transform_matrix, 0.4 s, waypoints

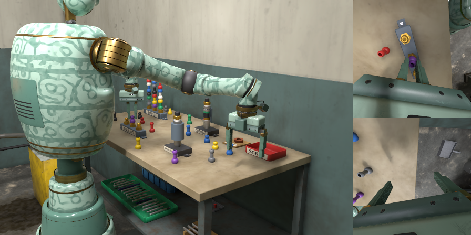R 262 -635 942, 0 0 -100, 0 -100 0, 110. L 366 22 933, -3 -2 -100, -71 71 0, 18. Base. Camera -742 -1181 1347, 74 62 -25, 64 -77 -1
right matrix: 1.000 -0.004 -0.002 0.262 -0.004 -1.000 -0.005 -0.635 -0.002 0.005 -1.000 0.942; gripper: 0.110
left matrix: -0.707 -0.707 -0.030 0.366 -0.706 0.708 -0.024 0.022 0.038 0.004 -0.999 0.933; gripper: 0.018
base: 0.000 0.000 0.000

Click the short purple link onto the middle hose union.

left matrix: -0.702 -0.711 -0.036 0.366 -0.711 0.703 -0.021 0.023 0.041 0.011 -0.999 0.923; gripper: 0.000
